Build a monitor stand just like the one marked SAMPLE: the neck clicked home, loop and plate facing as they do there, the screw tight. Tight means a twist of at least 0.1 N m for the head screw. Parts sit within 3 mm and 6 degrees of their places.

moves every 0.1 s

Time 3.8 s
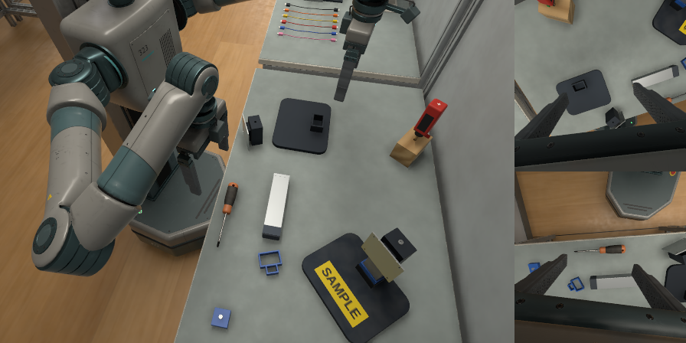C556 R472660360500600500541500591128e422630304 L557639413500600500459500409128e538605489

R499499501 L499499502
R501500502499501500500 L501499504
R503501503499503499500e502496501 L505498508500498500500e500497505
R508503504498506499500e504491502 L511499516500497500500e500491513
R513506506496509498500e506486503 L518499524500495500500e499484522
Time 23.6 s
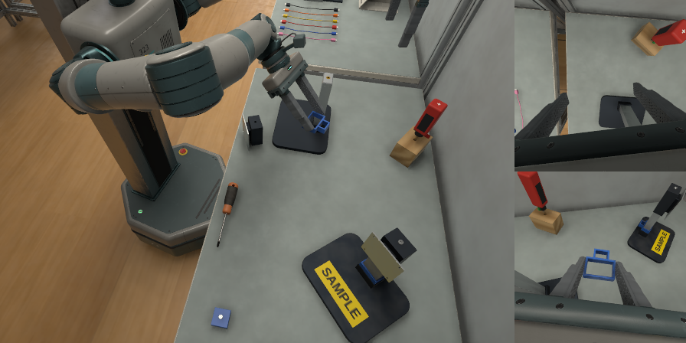C556 R541661403559571462446499416058e469587353 L604639469500600500502500400128e539596519

R524475569501481499500e515493533
R524476570501481499500e516495534
R523481570500482500500e517498535
R522487568500483499500e518502535
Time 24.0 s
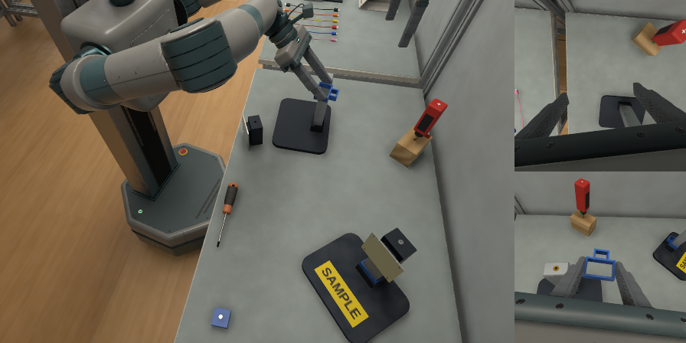C556 R549654425566571475464499407058e474584365 L604639469500600500502500400128e539596519

R520494561501485499500e518507532
R517499551501488499500e516509527
R512502537501491499500
R507504525
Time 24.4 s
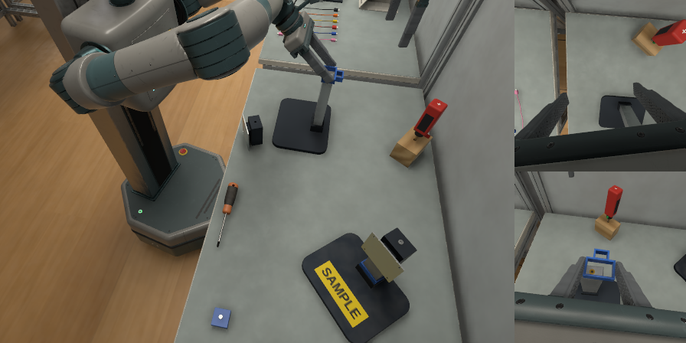C556 R555654441569571484477500403058e479585375 L604639469500600500502500400128e539596519

R503504513
R501502506
R500500501500499500500
R499499500
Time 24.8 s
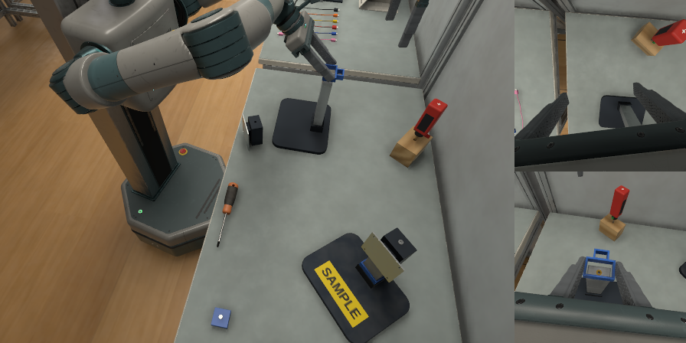C556 R556655444569571485478500402058e481587377 L604639469500600500502500400128e539596519

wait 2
R498500500
R498503500
R498507500
R498513499
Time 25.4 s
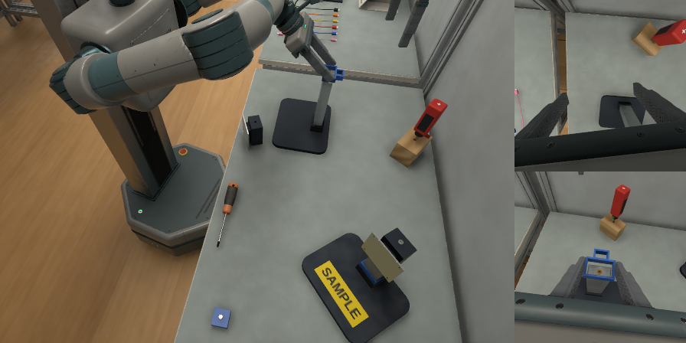C556 R556656444569571485479500402058e481587377 L604639469500600500502500400128e539596519

R498521499
R498529499
R498539499e512523504
R500546499e513526503
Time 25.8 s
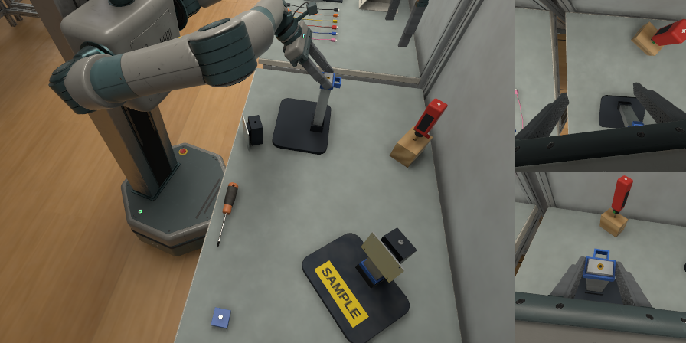C556 R556664444569571485479500402058e484592377 L603639469500600500502500400128e539596519

R499548500
R499549500
R500550500
R499550500e513535505
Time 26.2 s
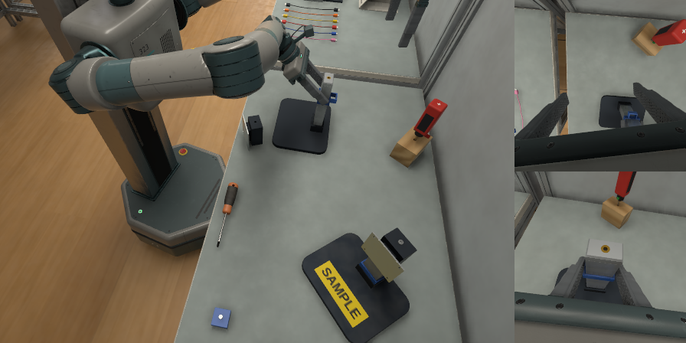C556 R556680444569571485479500402058e488601378 L604639469500600500502500400128e539596519

R499549501e512534506
R498547501e511533507
R498542501e509531505
R499535500e507526503
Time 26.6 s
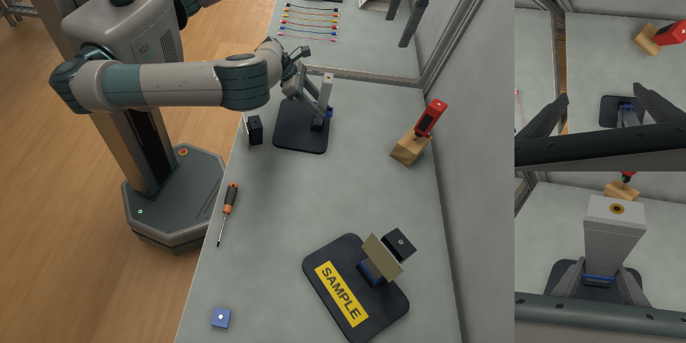C556 R556696444569571485479500402058e491611380 L604639469500600500502500400128e539596519

R499524500
R499515500
hold
hold
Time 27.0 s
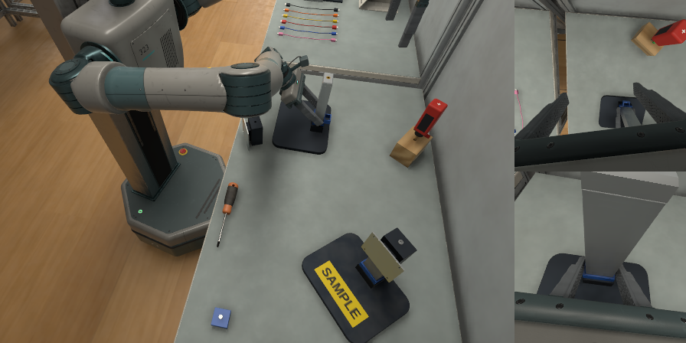C556 R556702444569571485479500402058e493616380 L604639469500600500502500400128e539596519

hold
hold
R499499500500500500527
R499498500
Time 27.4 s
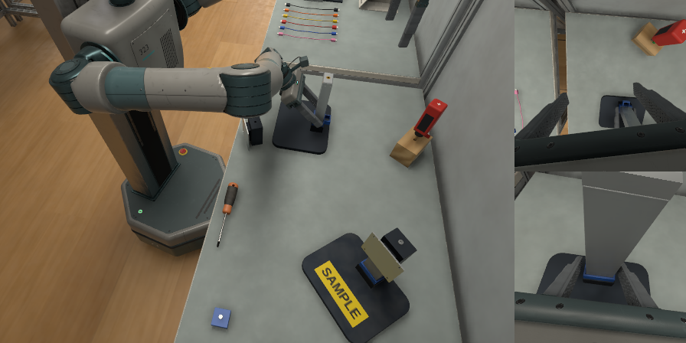C556 R556702444569571485479500402083e493616380 L604639469500600500502500400128e539596519

R496496500
R492493500
R486487501
R481480503
